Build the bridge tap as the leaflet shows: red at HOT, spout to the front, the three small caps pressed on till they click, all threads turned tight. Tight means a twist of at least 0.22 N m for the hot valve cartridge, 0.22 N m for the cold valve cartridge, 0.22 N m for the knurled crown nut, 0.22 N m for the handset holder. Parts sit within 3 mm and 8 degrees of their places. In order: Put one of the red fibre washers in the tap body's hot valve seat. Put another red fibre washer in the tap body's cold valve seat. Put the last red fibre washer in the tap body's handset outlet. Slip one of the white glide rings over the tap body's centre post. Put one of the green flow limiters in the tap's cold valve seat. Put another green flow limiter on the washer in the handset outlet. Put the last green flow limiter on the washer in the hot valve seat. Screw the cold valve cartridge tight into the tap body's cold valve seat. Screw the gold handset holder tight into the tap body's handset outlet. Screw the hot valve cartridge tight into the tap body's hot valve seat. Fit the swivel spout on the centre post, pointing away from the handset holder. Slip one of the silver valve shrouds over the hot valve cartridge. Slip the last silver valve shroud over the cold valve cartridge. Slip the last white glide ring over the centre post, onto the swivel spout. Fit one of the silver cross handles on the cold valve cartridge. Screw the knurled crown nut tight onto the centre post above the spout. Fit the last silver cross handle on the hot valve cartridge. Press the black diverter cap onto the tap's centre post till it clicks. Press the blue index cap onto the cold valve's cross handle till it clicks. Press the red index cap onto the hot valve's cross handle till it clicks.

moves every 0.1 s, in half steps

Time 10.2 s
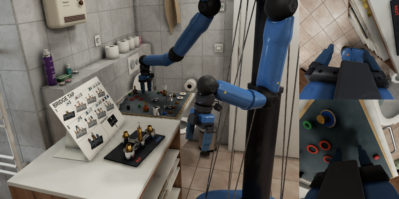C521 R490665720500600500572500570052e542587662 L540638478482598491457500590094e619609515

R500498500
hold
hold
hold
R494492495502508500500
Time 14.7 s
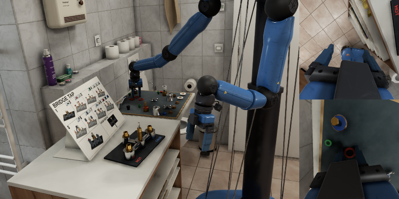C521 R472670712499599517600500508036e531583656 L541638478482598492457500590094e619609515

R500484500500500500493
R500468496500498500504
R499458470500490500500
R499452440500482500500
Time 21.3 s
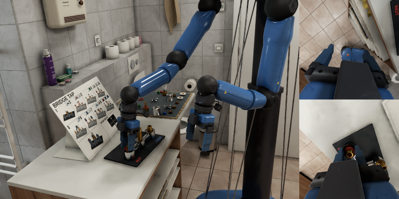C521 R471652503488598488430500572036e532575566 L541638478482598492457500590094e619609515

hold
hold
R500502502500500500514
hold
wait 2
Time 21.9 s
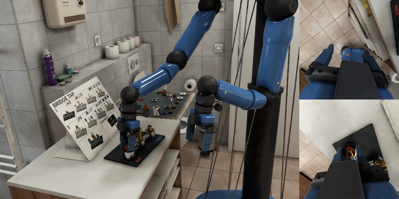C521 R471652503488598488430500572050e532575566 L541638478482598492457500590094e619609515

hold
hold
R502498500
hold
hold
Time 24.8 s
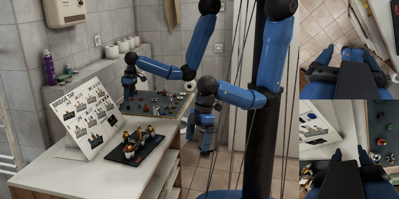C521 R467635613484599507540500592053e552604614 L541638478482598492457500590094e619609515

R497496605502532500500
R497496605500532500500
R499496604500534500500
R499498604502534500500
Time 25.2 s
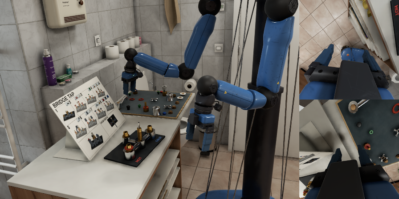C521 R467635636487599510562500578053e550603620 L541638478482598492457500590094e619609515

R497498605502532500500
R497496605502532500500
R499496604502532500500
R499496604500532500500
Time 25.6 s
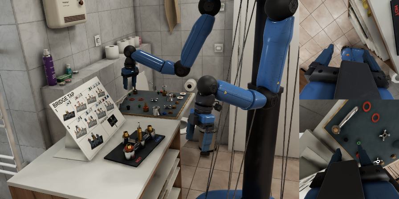C521 R466634659490599514579500561053e545601627 L541638478482598492457500590094e619609515

R499496604500534500500
R497496605502534502500
R497500603502532502500
R497512601500530500500
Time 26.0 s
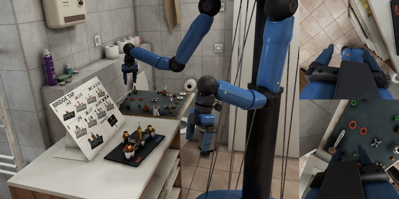C521 R466634682493599516592500539053e540596637 L541638478482598492457500590094e619609515

R498528595500528500500
R497548577502522500500
R497562556502514500500
R497556532
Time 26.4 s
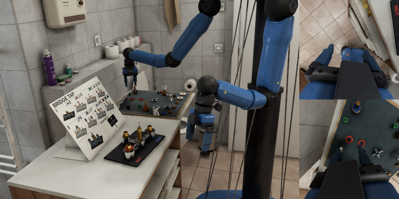C521 R465645698496599516597499525053e535591645 L541638478482598492457500590094e619609515

R499538512502502502500
R498518502
hold
hold
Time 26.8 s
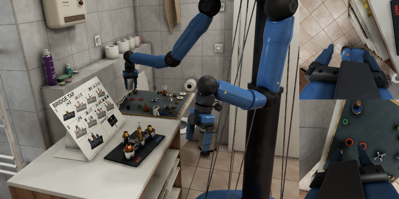C521 R465649699496598517597500525053e535591646 L541638478482598492457500590094e619609515

hold
R498516502
R498534504
R497560510
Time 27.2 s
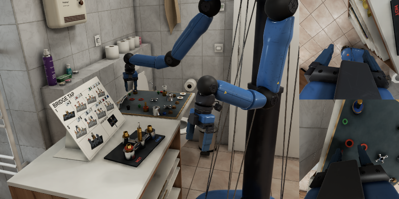C521 R464654700496598517597500525053e534590646 L541638478482598492457500590094e619609515

R495578512
R497570510
R499550510
R501534506
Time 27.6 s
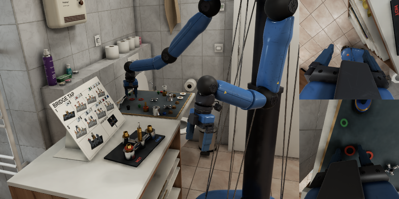C521 R464668702496598517597500525053e530586650 L540638478482598492457500590094e619609515

R500522504
R500508502
hold
R500500500500500500478
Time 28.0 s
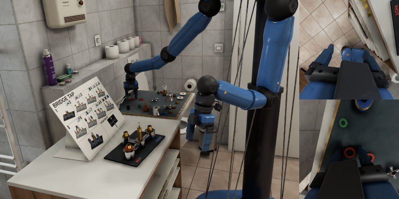C521 R464670702496598517597500525053e529584651 L541638478482598492457500590094e619609515

R500500500
hold
hold
hold
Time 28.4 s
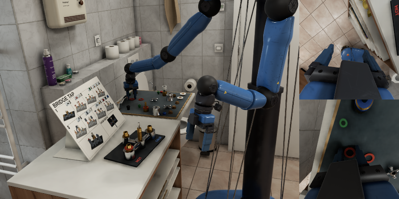C521 R464670702496598517597500525037e529584651 L541638478482598492457500590094e619609515

hold
hold
hold
R500486500500500500492
R500468498
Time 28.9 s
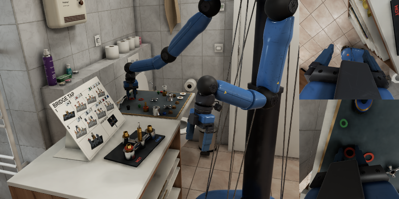C521 R464668702496598517597500525037e529585651 L540638478482598492457500590094e619609515

R501442490498496500500
R502422480500492500500
R506422453500482498500
R508434429500474498500
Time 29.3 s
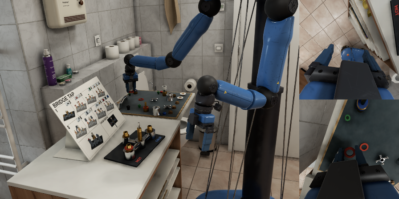C521 R464653695494598517594500534037e535591645 L541638478482598491457500590094e619609515

R508458413500468500500
R508478407500464500500
R510488405500464498500
R510492405500464498500
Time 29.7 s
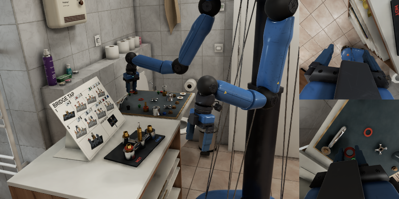C521 R466647675490598515582500557037e544599634 L541638478482598491457500590094e619609515

R510492403498464498500
R510492403498464500500
R510492405500464500500
R512492405500464500500
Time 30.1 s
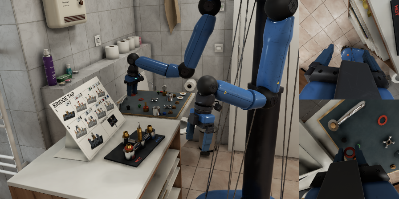C521 R469645653486598512563500578037e551603626 L541638478482598491457500590094e619609515

R512492405498464500500
R512492405498464500500
R514490404500462498500
R514490404500462498500
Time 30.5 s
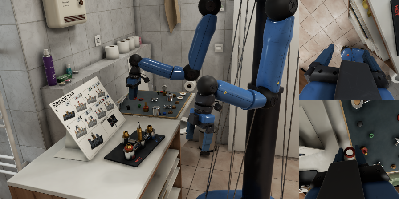C521 R472643632484598508539499592037e557606620 L541638478482598491457500590094e619609515

R514492406498464500500
R516492406498466500500
R516492404500464500500
R516490404500464500500
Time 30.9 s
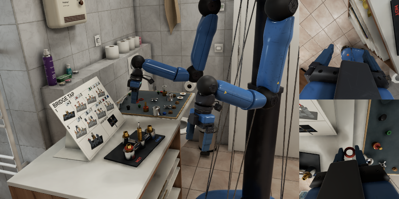C521 R475642611482598503512499599037e561607616 L541638478482598491457500590094e619609515

R518492406498464500500
R520492408498464500500
R520490408498464500500
R520490406498464500500
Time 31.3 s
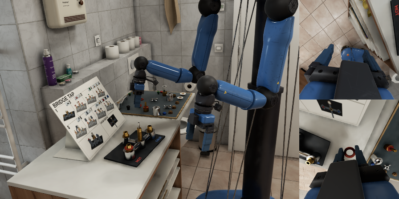C521 R479640591482598498485500599037e563607612 L541638478482598491457500590094e619609515

R522490406500464498500
R524490408500464498500
R526492407498466500500
R528492407498464500500
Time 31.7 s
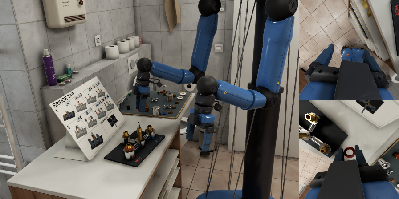C521 R485638570484598493459500591037e562607608 L541638478482598491457500590094e619609515

R530490409500464500500
R532490409500464500500
R533498413498466500500
R529506419498468498500
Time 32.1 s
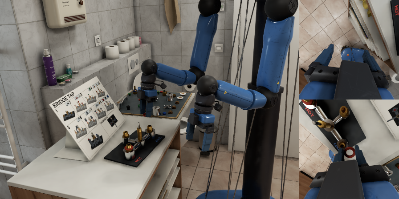C521 R492637550486598489436500577037e561606602 L541638478482598491457500590094e619609515

R519516446498478498500
R512520473500490500500
R505514492500496500500
hold
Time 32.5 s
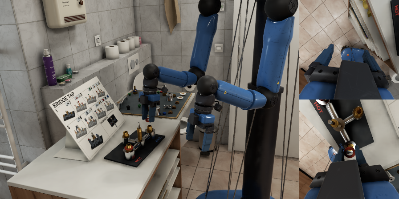C521 R494640544488598488430500571037e561605600 L541638478482598492457500590094e619609515

hold
hold
hold
hold
R500500500
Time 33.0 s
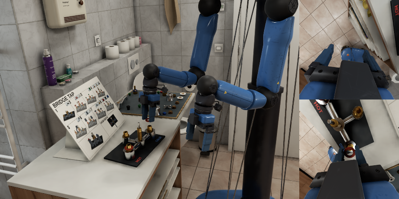C521 R494640544488598488430500571037e561605600 L541638478482598492457500590094e619609515

hold
hold
R500514500
R498528500
R498532500
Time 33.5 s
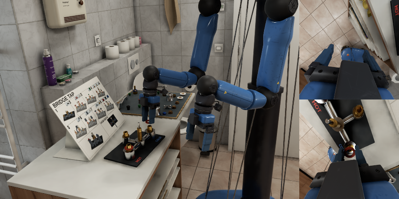C521 R494643544488599488430500571037e561605600 L541638478482598492457500590094e619609515

R500528500
R502520500
R500510500
R500506500
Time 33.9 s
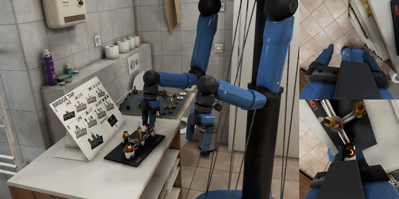C521 R494648544488599488430500571037e562606601 L541638478482598492457500590094e619609515

R500504500
hold
hold
hold
R500508500
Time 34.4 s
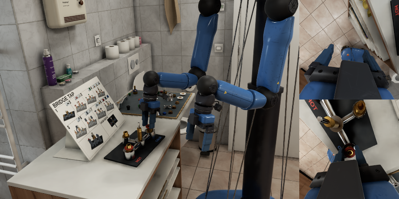C521 R494649544488598488430500571037e562606601 L541638478482598492457500590094e619609515

R500516500
R500516500
R500510500
R500504500
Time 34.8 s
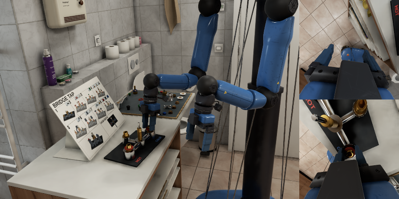C521 R494652544488599488430500571037e562606601 L541638478482598492457500590094e619609515

hold
hold
R500500500498500500513
hold
hold
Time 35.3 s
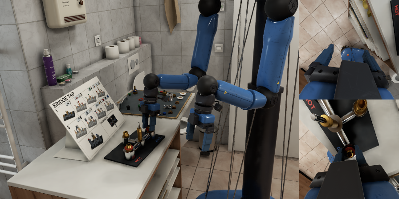C521 R494652544488598487430501571041e563606601 L541638478482598492457500590094e619609515

hold
hold
hold
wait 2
R500484502
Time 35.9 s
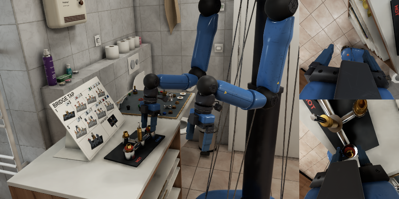C521 R494652544488598487430501571050e563606601 L541638478482598492457500590094e619609515

R499468506502502500500
R490462529502508500500
R481464558502516500503
R475476584502522498500
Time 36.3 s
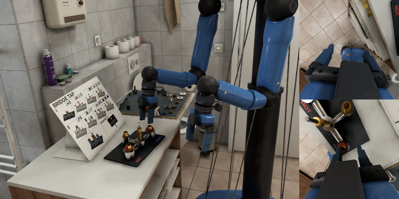C521 R491644553487599489436500577050e562606603 L541638478482598492457500590094e619609515

R470490599502526496500
R469500605502528496500
R471502607504528498500
R475502607504528498500
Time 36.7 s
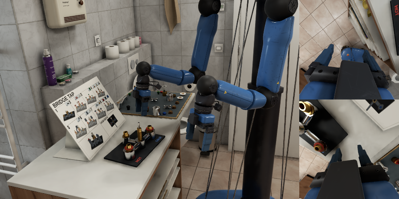C521 R484644576488599493454500589053e563607609 L541638478482598492457500590094e619609515

R479502606502528498500
R481500608502530498500
R483500610504530496500
R485500610504528496500
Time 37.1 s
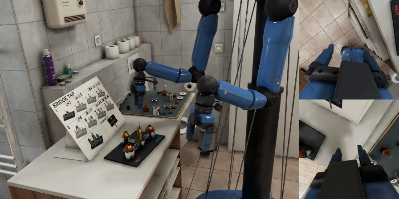C521 R480644600489599497475501597053e563607613 L541638478482598492457500590094e619609515

R487502610502528496500
R489502609502530498500
R491500609502530498500
R493500609502528496500
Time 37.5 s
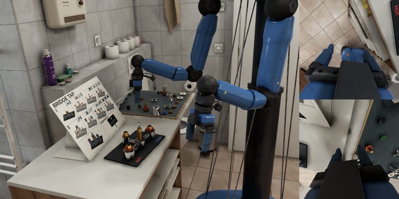C521 R478644624491600499497501600053e561607618 L541638478482598492457500590094e619609515

R495500609502528496500
R497500609502528496500
R499502608502530496500
R499502608502530496500
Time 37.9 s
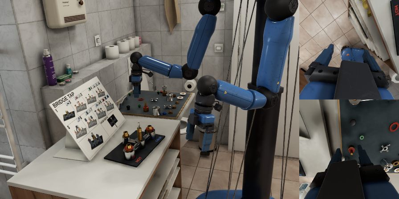C521 R478644648495600501519500598053e556605624 L541638478482598492457500590094e619609515

R501500608500528496500
R503498608500528498500
R505500608500528498500
R507500608500528496500
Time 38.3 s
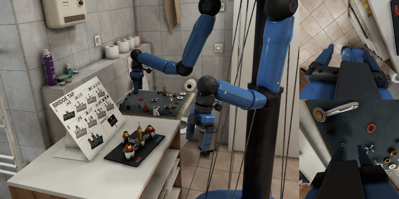C521 R479645672497600500539501592053e550602633 L541638478482598492457500590094e619609515

R507502608500528496500
R507508604500528496500
R506514594500524498500
R504520564502516498500
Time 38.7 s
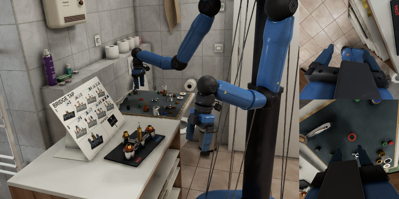C521 R480647694500600499556501583053e544596645 L541638478482598492457500590094e619609515

R503522532502508500500
R501514510
R500504500500502500500
hold
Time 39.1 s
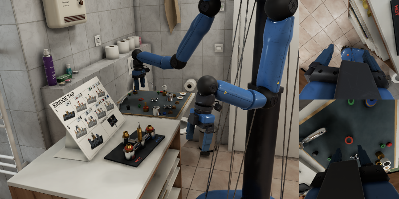C521 R480650696500600500559500581053e543595647 L541638478482598492457500590094e619609515

hold
hold
hold
R500514500
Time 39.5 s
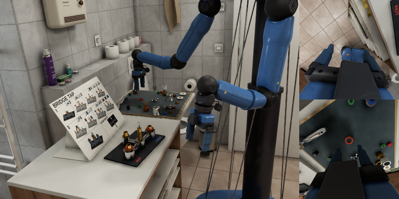C521 R480650696500600500559500581053e543595647 L541638478482598492457500590094e619609515

R500534500
R500560500
R500578500
R500570500
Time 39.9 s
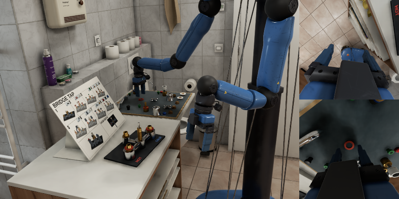C521 R480664696501600499559500581053e542594647 L541638478482598492457500590094e619609515

R500550500
R500532500
R500520500
R500510500
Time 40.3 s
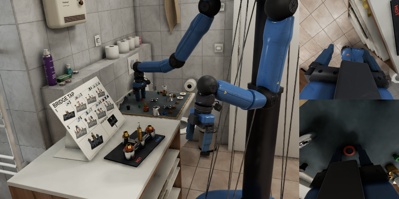C521 R480671696500600500559500581053e541593648 L541638478482598492457500590094e619609515

hold
hold
R500500500500500500479
hold
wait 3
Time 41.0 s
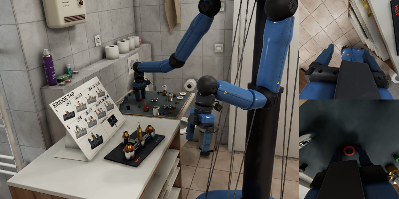C521 R480671696500600500559500581053e541593648 L541638478482598492457500590094e619609515

hold
hold
hold
hold
R500500500500500500495
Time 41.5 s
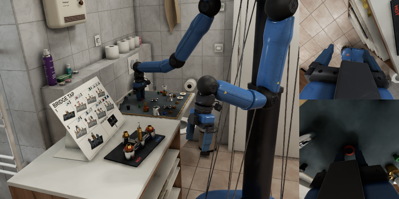C521 R480671696500600500559500581035e541593648 L541638478482598492457500590094e619609515

hold
hold
R500486498
R499470494500498500500
R497456470500494500500
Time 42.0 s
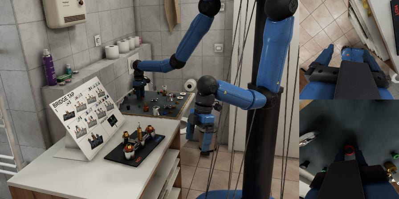C521 R480667695500600500558500582035e542594647 L540638478482598491457500590094e619609515

R497450442500490500500
R495460416500484500500
R493472400500482500500
R491480392500480500500
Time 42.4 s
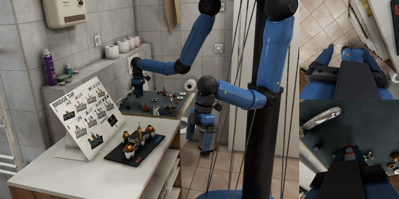C521 R479658676499600501548500588035e547600637 L541638478482598491457500590094e619609515

R491482392498480498500
R491484392498480498500
R491484392498480500500
R493484392498480500500
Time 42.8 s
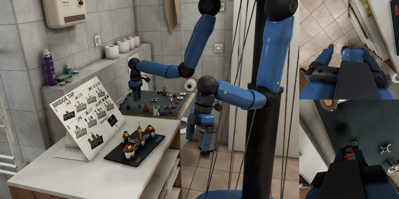C521 R476655653500600500534500594035e552603628 L540638478482598491457500590094e619609515

R493482392498480500500
R493484392500480500500
R491484394500480500500
R491484394498480500500
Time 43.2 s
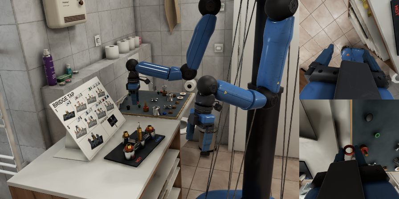C521 R475651629500600501519499598035e553605621 L541638478482598491457500590094e619609515

R491482394498480500500
R491482392498480498500
R491482392498480500500
R493484394500480500500
